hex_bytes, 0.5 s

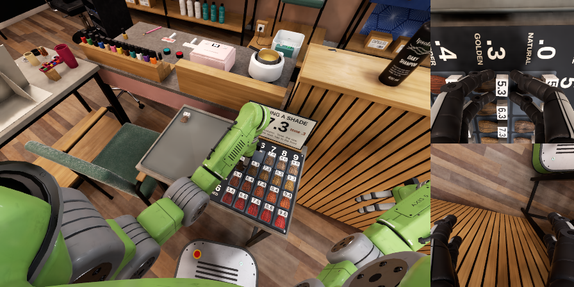R 553 625 157, 0 100 0, -98 0 18, 126, tips 18 -74 147, 18 74 147, -18 74 147, -18 -74 147. L 117 672 370, 1 100 -1, 45 1 89, 21, tips 19 18 147, 18 -19 147, -18 -18 146, -18 19 146. Base. Head 10 56. Camera 700, 0 83 55, 100 0 0

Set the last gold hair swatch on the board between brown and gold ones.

80080080080080080000080080080080080080080080080080080080091C8546BC7FF8017F2D1A80080E801800800800800800800800800800800800800800800
